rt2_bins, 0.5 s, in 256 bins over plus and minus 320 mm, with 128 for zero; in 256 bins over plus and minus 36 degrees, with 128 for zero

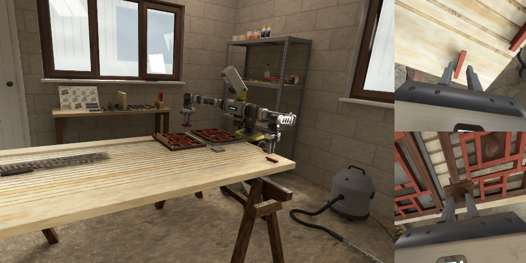R 540 -40 876, 0 0 -100, 100 0 0, 24. L 281 622 815, 0 0 -100, -98 -18 0, 30. Base. Camera 1471 1655 1312, -50 -83 -25, -86 51 6

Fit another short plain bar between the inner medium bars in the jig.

0 128 128 128 128 128 128 255 127 135 114 128 128 116 185 128 128 128
